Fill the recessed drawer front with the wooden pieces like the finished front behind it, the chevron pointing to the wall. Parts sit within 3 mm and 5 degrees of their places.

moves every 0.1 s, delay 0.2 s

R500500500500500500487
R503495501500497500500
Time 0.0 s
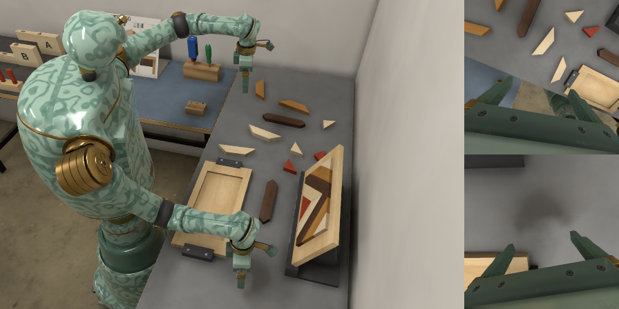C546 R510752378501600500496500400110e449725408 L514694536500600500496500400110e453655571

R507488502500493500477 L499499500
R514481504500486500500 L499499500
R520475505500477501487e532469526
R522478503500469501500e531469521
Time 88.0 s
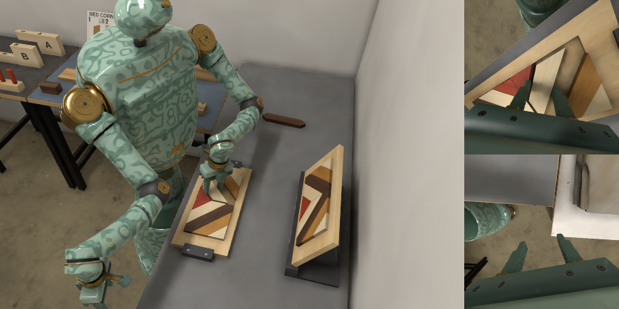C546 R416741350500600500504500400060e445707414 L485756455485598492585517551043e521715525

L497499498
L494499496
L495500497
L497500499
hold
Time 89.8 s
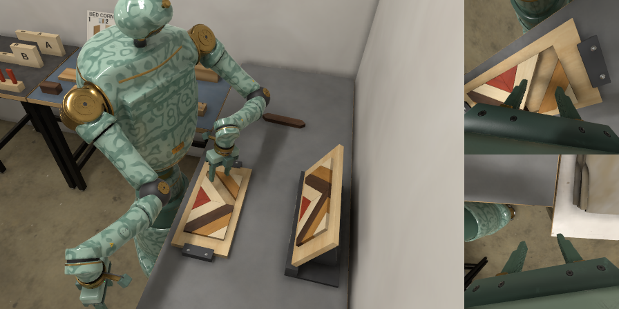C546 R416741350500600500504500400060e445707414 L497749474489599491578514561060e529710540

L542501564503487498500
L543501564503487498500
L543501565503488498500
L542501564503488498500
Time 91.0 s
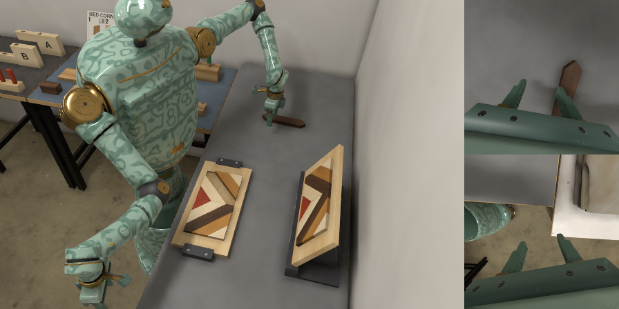C546 R416741350500600500504500400060e445707414 L550751554499600498536502593060e522650602

L510504516
L505502507
L501500502500499500500
L499500500
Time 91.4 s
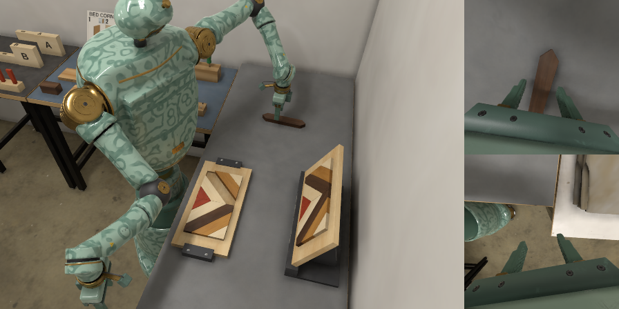C546 R416741350500600500504500400060e445707414 L554753560500600500532500595060e522648602

hold
L500500500
L500500500
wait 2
L500505500500501500495
L501511500500501500489
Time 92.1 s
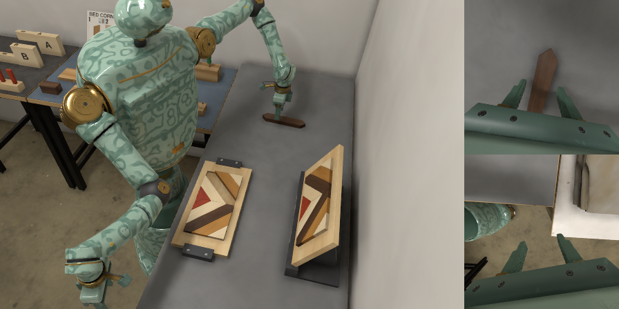C546 R416741350500600500504500400060e445707414 L554753560500600500532500595060e522649602

L501513500
L500512501
L499507500
L500502500500500499484
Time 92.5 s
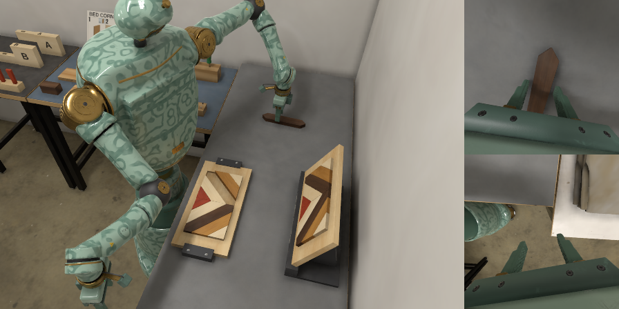C546 R416741350500600500504500400060e445707414 L554758560500600500532500595049e523653602

hold
hold
hold
L500499501500500500493
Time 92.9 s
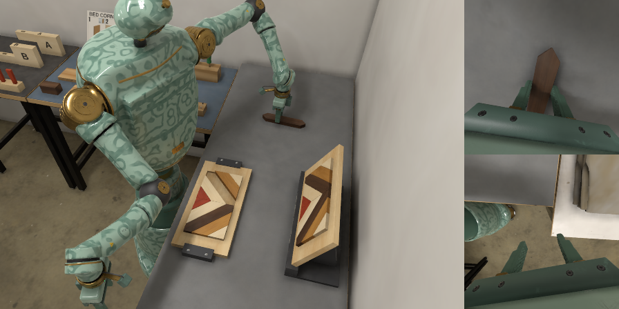C546 R416741350500600500504500400060e445707414 L554759560500600500532500595039e523653602

L500493501500500500504
L499485500
L498475497500498500500
L496470494500496500500
L491476484500490500500
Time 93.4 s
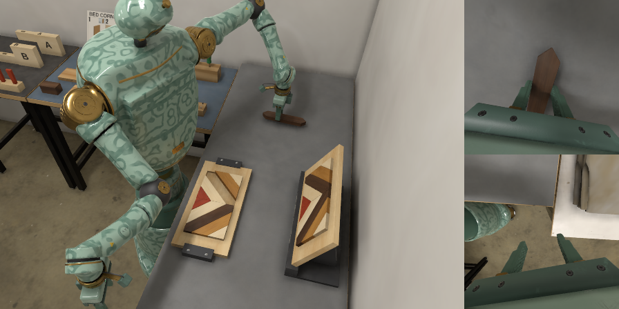C546 R416741350500600500504500400060e445707414 L554753560500600500531500595039e522648602

L484487472500482501500
L476495458500473501500
L469498447500465501500
L465499440500460501500
